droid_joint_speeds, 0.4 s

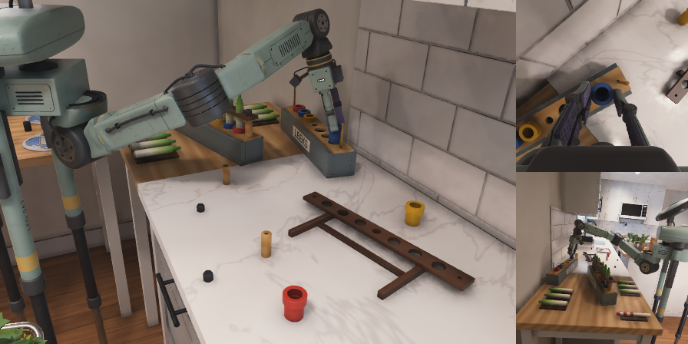R joints 31 113 -79 76 -86 97 -117, 844 80 134, 29 -9 -95, -29 -96 0, 37. Torso joints 612. Base. Camera 606 -991 512, 3 90 -44, 100 -3 1

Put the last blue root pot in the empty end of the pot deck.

[0.03, -0.06, -0.04, 0.10, -0.04, -0.07, 0.06, 0.73, 0.000, 0.000, 0.000, 0.000]
